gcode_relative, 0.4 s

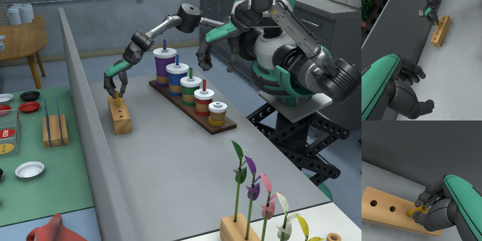R 726 -34 892, -1 0 -100, 96 -27 -1, 7, tips 15 35 124, 21 57 125, 4 57 125, -12 57 122, -27 60 109. L 498 353 1112, 1 0 -100, -71 70 0, 44, tips 15 -17 124, 21 -76 126, 4 -76 125, -12 -77 122, -28 -79 110. Base. Camera 922 1284 1495, -28 -83 -48, -95 32 0

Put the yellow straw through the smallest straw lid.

T1 G91 G1 X-1.0 Y-0.5 Z16.1 A0.0 B0.0 C0.0 S0.0
T1 M100 (thumb) 0.0 2.6 0.0
T1 M100 (index) 0.4 -1.8 0.1
T1 M100 (middle) 0.0 -1.1 0.0
T1 M100 (ring) 0.0 -6.1 0.1
T1 M100 (little) -0.1 -5.6 0.0
